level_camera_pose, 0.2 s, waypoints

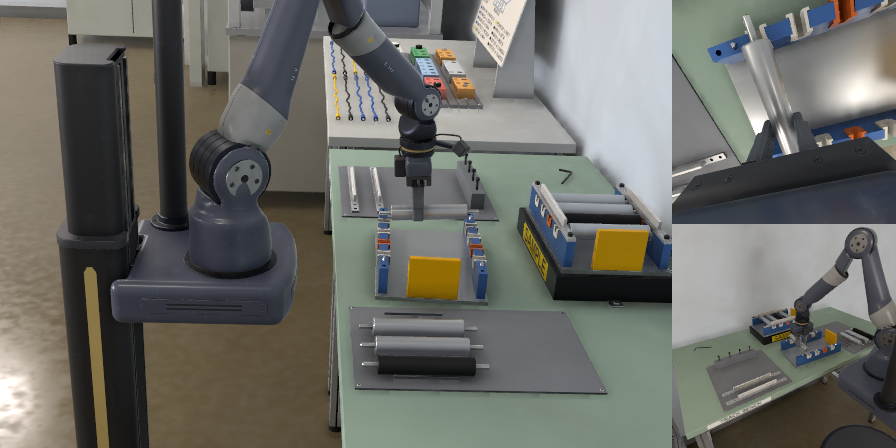R 187 678 1636, 7 100 0, -4 0 -100, 29. Base. Camera 756, 2 40 92, 100 -4 0
R547670659507600500496500400029 B500500500

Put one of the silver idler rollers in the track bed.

R546671659507600500496500400000
